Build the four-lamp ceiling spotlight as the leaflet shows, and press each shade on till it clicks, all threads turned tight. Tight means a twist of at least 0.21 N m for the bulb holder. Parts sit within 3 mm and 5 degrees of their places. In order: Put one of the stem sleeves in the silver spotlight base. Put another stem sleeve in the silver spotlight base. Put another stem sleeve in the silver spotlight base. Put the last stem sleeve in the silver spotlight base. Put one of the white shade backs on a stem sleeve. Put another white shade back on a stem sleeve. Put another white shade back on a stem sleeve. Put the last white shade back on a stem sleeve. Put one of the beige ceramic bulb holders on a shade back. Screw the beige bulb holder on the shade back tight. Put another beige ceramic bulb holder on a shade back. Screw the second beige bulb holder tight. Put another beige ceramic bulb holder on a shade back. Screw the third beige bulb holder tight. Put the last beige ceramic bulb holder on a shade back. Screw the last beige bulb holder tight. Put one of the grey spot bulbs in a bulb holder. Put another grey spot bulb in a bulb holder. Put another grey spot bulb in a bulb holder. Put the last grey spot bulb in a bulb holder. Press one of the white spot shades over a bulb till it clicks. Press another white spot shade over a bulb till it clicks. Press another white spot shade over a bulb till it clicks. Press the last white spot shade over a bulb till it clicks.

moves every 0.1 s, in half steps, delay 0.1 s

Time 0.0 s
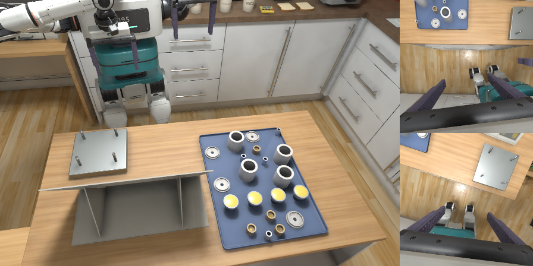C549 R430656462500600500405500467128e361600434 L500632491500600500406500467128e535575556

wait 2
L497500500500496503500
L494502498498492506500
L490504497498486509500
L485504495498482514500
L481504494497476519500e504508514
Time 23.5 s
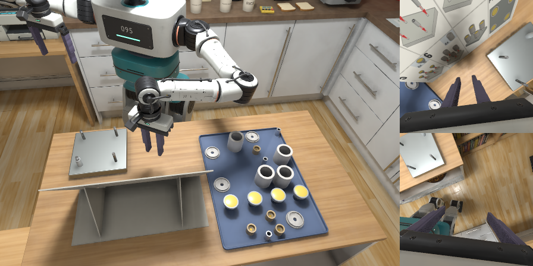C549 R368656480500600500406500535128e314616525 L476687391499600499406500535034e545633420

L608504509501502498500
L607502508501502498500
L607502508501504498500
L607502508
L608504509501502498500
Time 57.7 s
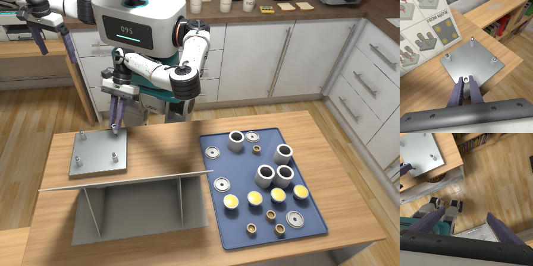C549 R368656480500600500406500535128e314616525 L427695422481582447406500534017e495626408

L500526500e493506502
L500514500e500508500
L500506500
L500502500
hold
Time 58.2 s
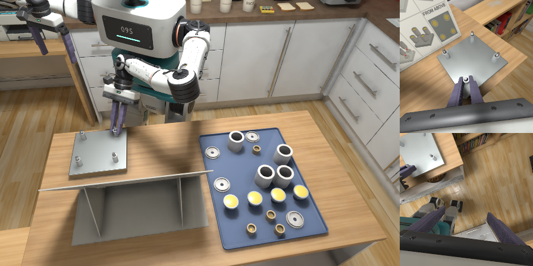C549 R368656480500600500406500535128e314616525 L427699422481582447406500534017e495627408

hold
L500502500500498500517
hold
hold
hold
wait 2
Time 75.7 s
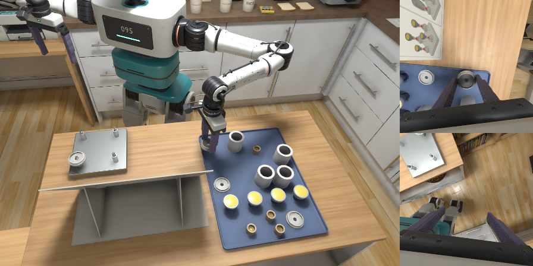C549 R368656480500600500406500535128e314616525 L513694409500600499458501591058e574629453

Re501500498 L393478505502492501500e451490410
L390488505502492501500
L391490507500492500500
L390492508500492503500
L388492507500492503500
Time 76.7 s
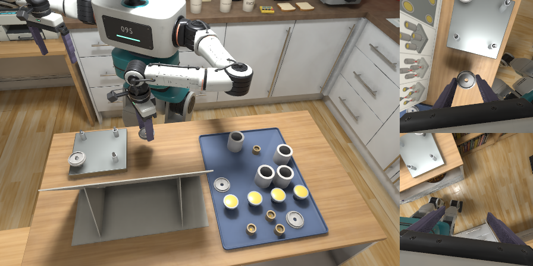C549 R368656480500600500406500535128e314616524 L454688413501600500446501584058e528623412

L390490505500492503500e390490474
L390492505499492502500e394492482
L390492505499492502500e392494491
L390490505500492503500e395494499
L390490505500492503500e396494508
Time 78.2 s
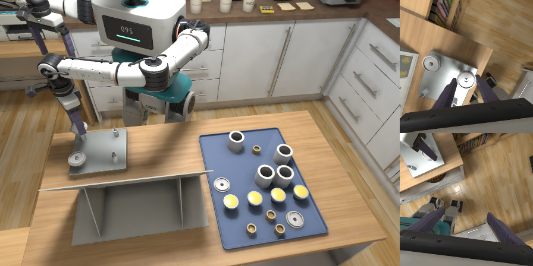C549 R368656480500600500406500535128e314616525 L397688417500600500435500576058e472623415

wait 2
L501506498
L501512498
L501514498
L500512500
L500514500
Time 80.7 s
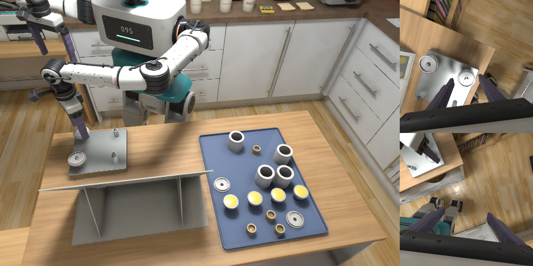C549 R368656480500600500406500535128e314616525 L398690417500600500435500576075e473624414

L560438483500496500460e557466483
L585464478501494498460e582484478
L602488474501492498460e598494479
L607502471501490498460e604500484
L609508472501490498474
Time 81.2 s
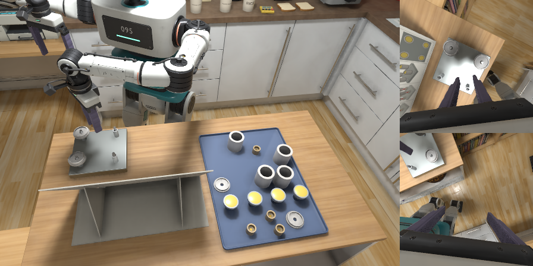C549 R368656480500600500406500535128e314616525 L421681410499600499430500572035e496619409

L607510474501492498500
L607510474501492498500
L607510471501490498500
L607508471501490498500e595504521
L607508474501492498500e594504528
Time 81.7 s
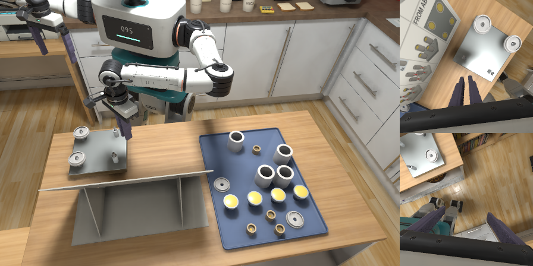C549 R368656480500600500406500535128e314616525 L450683402499600500424499565013e525622411

L607508474500492497500e592508534
L606508472500490497500e585506539
L604510471501490498500
L606508469500492500500
L607508468500492500500
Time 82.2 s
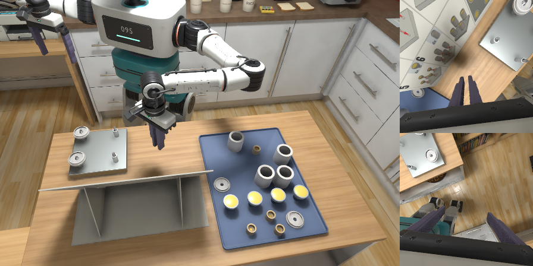C549 R368656480500600500406500535128e314616525 L479686394499600500419499559013e549624422

L605508467500490497500
L604508465500490497500
L604508463498492499500
L603508460500492500500
L602508456501490498500
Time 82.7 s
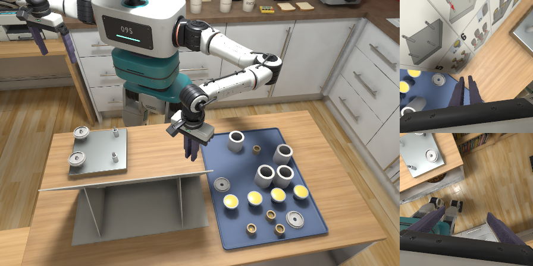C549 R368656480500600500406500535128e314616525 L507688384499600500415499552013e563627435

L597508454500490497500
L589508455498492499500
L573512465498492499500e506496511
L552514476
L529512485
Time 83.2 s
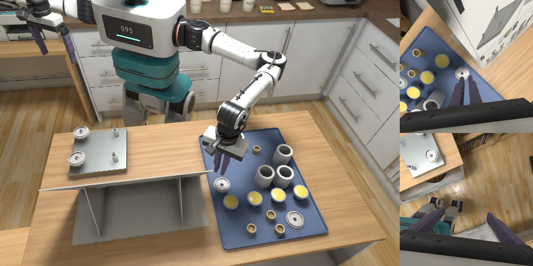C549 R368656480500600500406500535128e314615525 L529691373500600501411499546013e566627439

L511506494
hold
hold
hold
L500500500
hold
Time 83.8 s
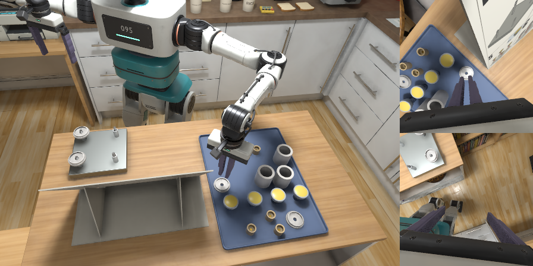C549 R368656480500600500406500535128e314616525 L530691373500600500411500546013e566627439

hold
L500528500
L500554500
L500568500
L500566500
L500550500
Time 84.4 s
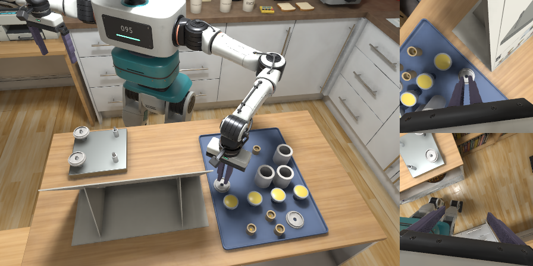C549 R368656480500600500406500535128e314616525 L530705373500600500411500546013e566630438

L500526500499500502510
L500510500
hold
hold
hold
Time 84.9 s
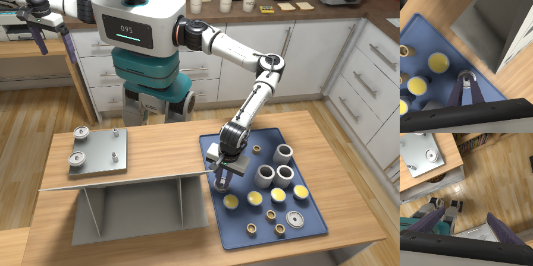C549 R368656480500600500406500535128e314616525 L530708373500600500411500546019e566631438

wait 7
L499482502
L499462502
L493436502
L485420508
L470416519
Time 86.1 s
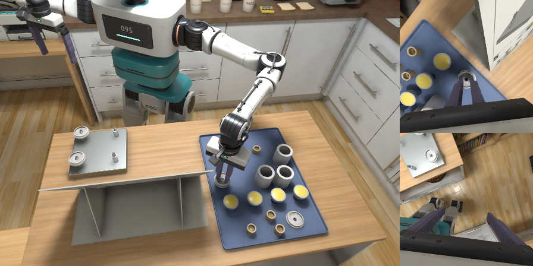C549 R368656480500600500406500535128e314616525 L529695374499600500411500545019e566629439

L453424530501500498500
Re500502500 L434448540e492484491
L418474546
L410492544
L402500537
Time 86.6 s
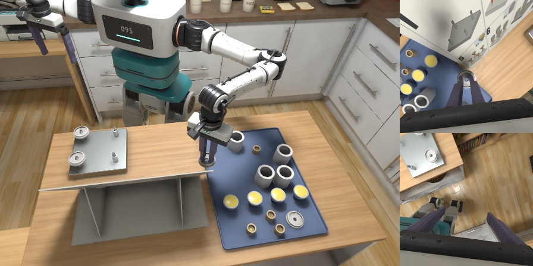C549 R368656480500600500406500535128e314616525 L510683384501600499411501545019e564626436

L398504526
L398504520e454492452
L396502516e444488449
L396500511e437490448
L397502506e428492449
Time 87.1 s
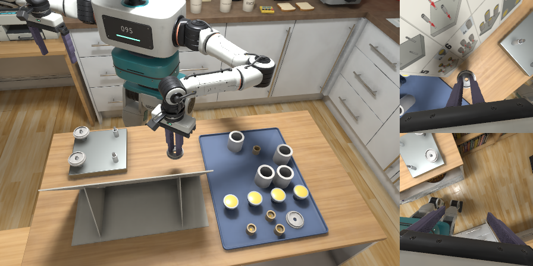C549 R368656480500600500406500535128e314616525 L482684390501600500411501545019e549624423

L397502503
L395502502
L395502502
L395504502
L398504502
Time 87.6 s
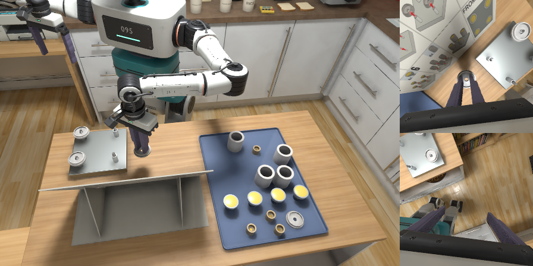C549 R368656480500600500406500535128e314616525 L454685391501600501411500545019e525623411

L405504500e418492482
L415506501
L436508500
L459512502
L480508499
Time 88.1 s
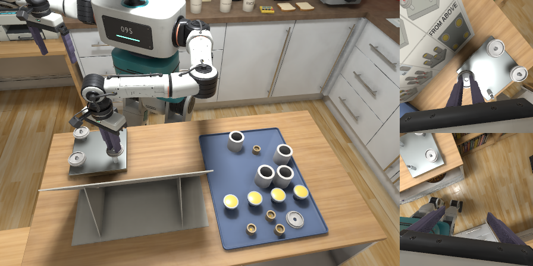C549 R368656480500600500406500535128e314616525 L434687392501600500411500545019e507623408

hold
hold
hold
hold
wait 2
L500504503
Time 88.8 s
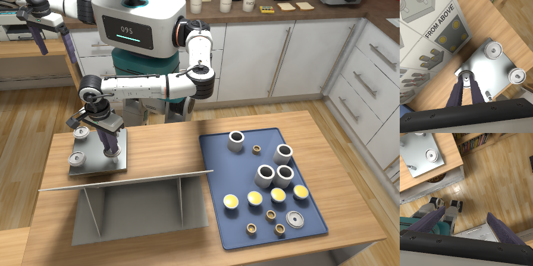C549 R368656480500600500406500535128e314616525 L433687391500600500411500545019e506623408

L500510503
L500512500
L500512500
L500514500
L500516500
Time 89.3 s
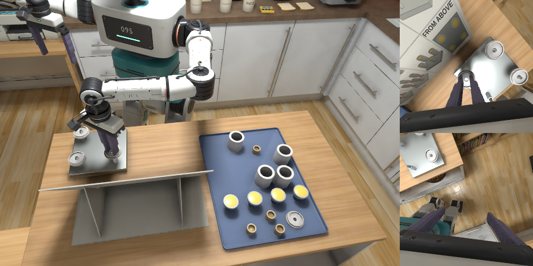C549 R368656480500600500406500535128e314616525 L433690392500600500411500545019e506624408

L500516500
L500516500
L500512500
L500506500
hold
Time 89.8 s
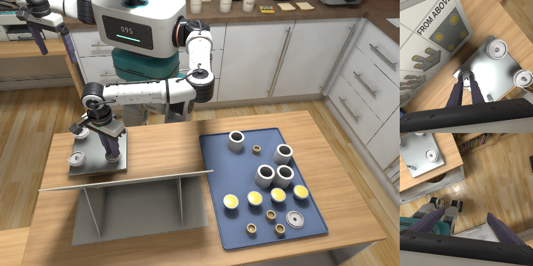C549 R368656480500600500406500535128e314616525 L433694392500600500411500545019e506626408

hold
L500500500500500500492
hold
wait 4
L500498500
L500484500
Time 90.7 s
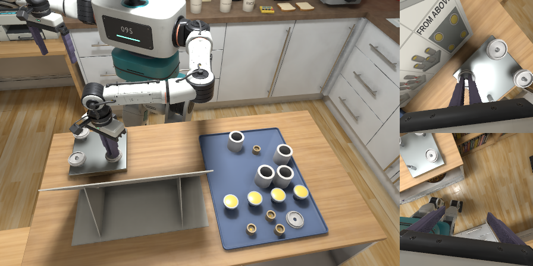C549 R368656480500600500406500535128e314616525 L433694392500600500411500545011e506626408

L504468501
L530462499499498502500
L559466496496494502540
L586478495495492503540e588486515
L602490495493492502540
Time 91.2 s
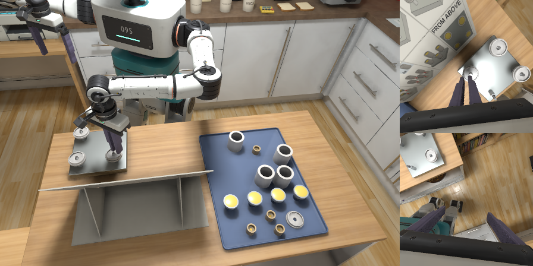C549 R368656480500600500406500535128e314616525 L442686391499600498410500543011e519623409

L609496496492492503540
L610500495492490503540
L610504495493490502540
L610504495493490502523
L610502495493490502500e593506567
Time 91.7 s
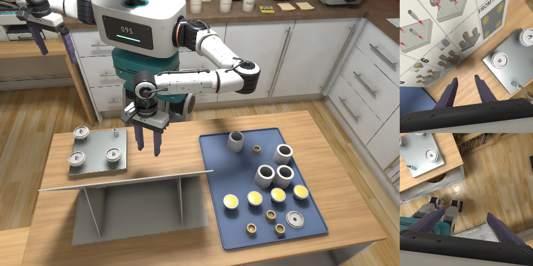C549 R368656480500600500406500535128e314616525 L471686389496599489406500535051e548625422

L609502493492490501500e582504571
L608504491492490501500e577508577
L610504486493490502500e567512579
L609502481493490502500e557510578
L609502478492490501500
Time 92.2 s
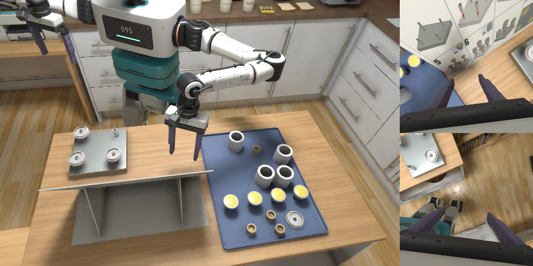C549 R368656480500600500406500535128e314616525 L501686386494598481403499526074e569627443

L606502472492490501500
L605502467492490501500
L605502461490490499500
L604502455490490499500
L601502450492490501500
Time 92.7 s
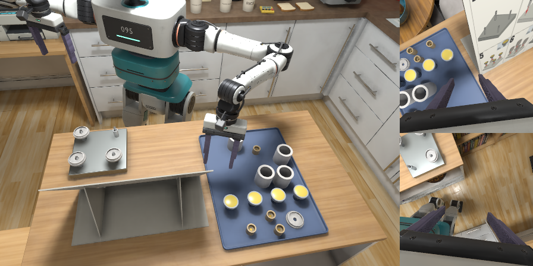C549 R368656480500600500406500535128e314616525 L530687377495596473402500517074e576629458

L598502447492490501500
L596502443490490499500
L595502439490490499500
L593502438489490501500
L593502438487490500500
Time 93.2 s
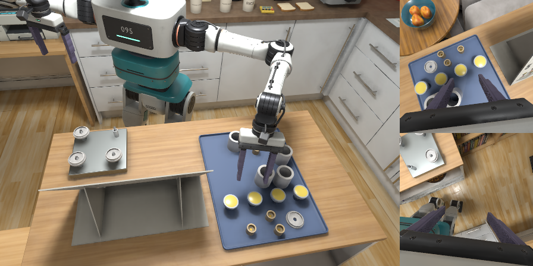C549 R368656480500600500406500535128e314616525 L557687362496594465400499509074e576629458

L592502436489490498500
L592502436490488499500
L586504440490488499500
L578506446491490498500
L558508457491494498500e483498464
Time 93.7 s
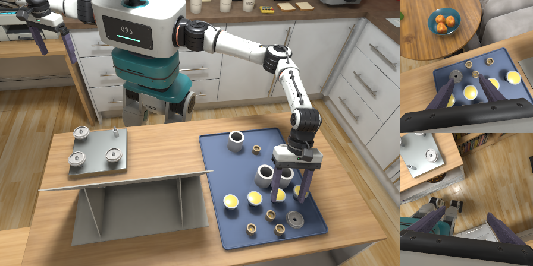C549 R368656480500600500406500535128e314616525 L582689345500590457400499499074e572629448

L538510472494496498500e485496474
L519506484
hold
L498500499
hold
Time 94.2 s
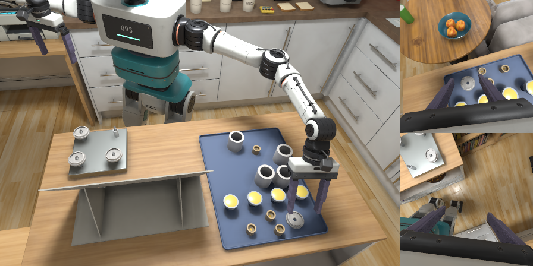C549 R368656480500600500406500535128e314615525 L589690340502589454400500497074e569629444

L500500500
hold
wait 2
L500528500
L501558498
L501574498
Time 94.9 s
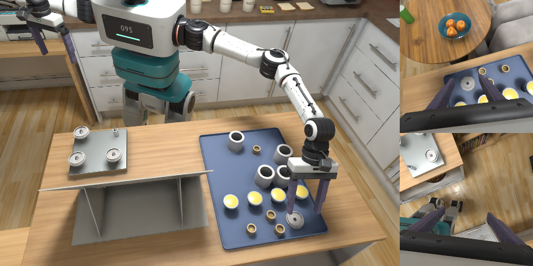C549 R368656480500600500406500535128e314615525 L589694340502589454400500496074e569630443

L500572500
L500552500
L500530500
L500512500
hold
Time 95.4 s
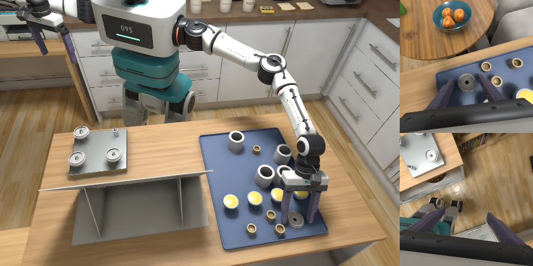C549 R368656480500600500406500535128e314615525 L589708340502589454400500496074e568633442

hold
L500500500500500500473
hold
hold
hold
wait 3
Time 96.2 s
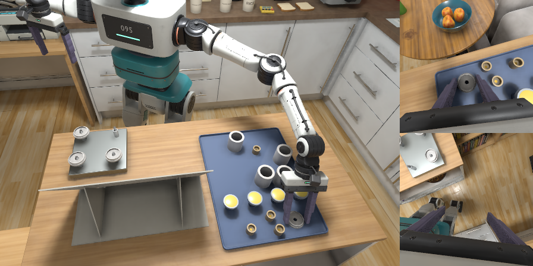C549 R368656480500600500406500535128e314615525 L589708340502589454400500496057e568633442

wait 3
L499480502
L495460503
L484438510
L469428518
L445432530
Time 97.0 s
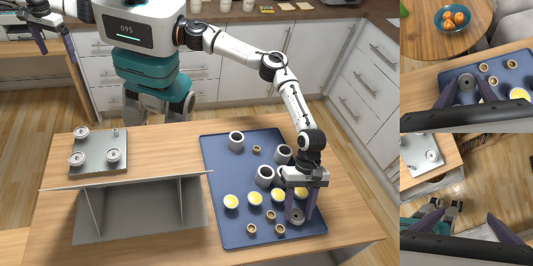C549 R368656480500600500406500535128e314615525 L587698341502589454400500496057e571630447

L425446541502502501500
L414466547
L409484551
L405496552502502501500
L405498552502504501500
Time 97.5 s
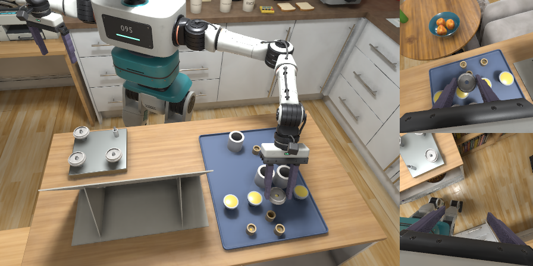C549 R368656480500600500406500535128e314615525 L565687353502589454400501497057e577627460

L405500552
L405502552e507502514
L405502552502502501500e505504507
L403500551502504501500e502502501
L403500551e499500492
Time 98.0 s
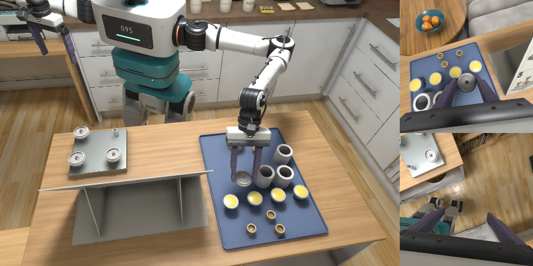C549 R368656480500600500406500535128e314615525 L540687368501588453400501499057e578627463

L404500550e494502482
L404500550502502501500e491504474
L406500548
L404498547502504501500
L404498547
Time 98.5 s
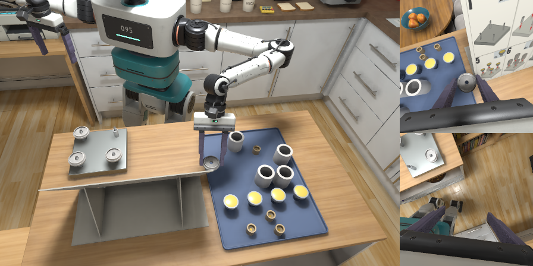C549 R368656480500600500406500535128e314615525 L514687382500589454400500501057e575628455

L404500547
L403500546500502500500e454504418
L401500544e442500411
L402498543500502500500
L402498543
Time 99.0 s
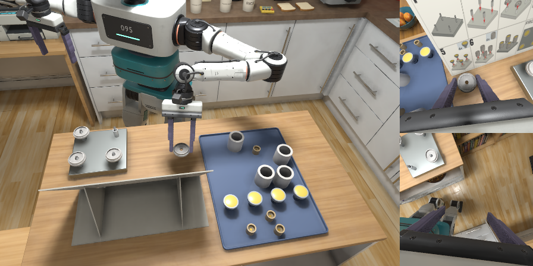C549 R368656480500600500406500535128e314615525 L488686394499588453400500502057e560629432

L401498541502502501500
L401500541
L401500541500502500500e384500429
L399498540500504500500e375492443
Re500496503 L399498540502504501500e376472457
